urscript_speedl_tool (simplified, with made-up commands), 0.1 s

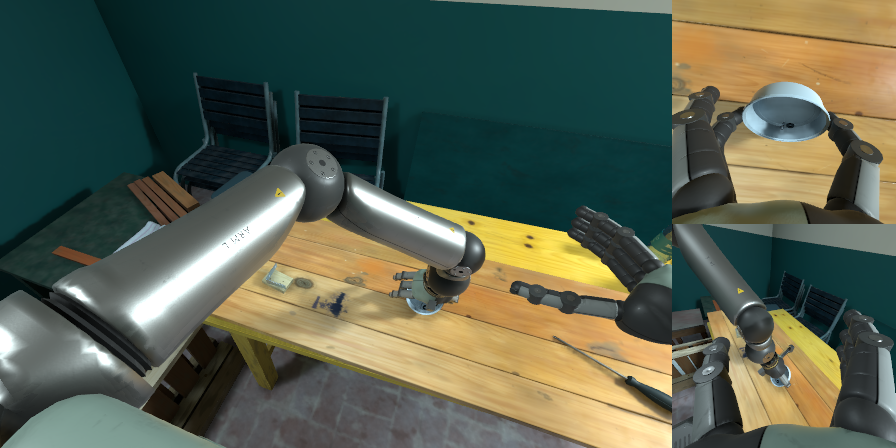R 306 332 267, -59 16 79, 77 -21 61, 126, tips 0 -75 145, 23 74 147, 0 74 147, -23 74 147. L 225 675 422, 9 91 40, 96 3 -28, 84, tips 0 54 145, 23 -78 145, 0 -48 147, -23 -78 145. Camera 739, 0 71 71, 100 0 0

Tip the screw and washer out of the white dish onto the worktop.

right: speedl(in_tool([0.000, 0.000, 0.000, 0.00, 0.00, 0.00]), a=5)
right: rq_move(0)
right: set_thumb([0.000, 0.000, 0.000])
right: set_index([0.000, 0.000, 0.000])
right: set_middle([0.000, 0.000, 0.000])
right: set_ring([0.000, 0.000, 0.000])
left: speedl(in_tool([-0.012, 0.029, 0.011, -0.02, 0.73, -0.01]), a=5)
left: rq_move(115)
left: set_thumb([0.000, 0.000, 0.000])
left: set_index([0.000, 0.000, 0.000])
left: set_middle([0.000, 0.000, 0.000])
left: set_ring([0.000, 0.000, 0.000])
